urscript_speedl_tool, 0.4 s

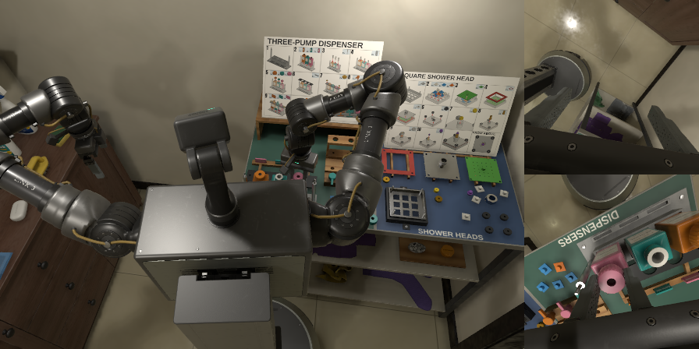R 65 1057 754, 0 100 0, -93 0 37, 34. L -543 890 725, 0 100 0, -17 0 99, 110. Base. Camera 2057, -4 81 59, 100 6 0

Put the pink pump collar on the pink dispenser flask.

speedl(in_tool([0.000, -0.001, 0.001, 0.00, 0.01, 1.93]), a=5) # right
rq_move(184) # right
speedl(in_tool([0.000, 0.000, 0.000, 0.00, 0.00, 0.00]), a=5) # left
rq_move(0) # left
set_base([0.000, 0.000, 0.000])
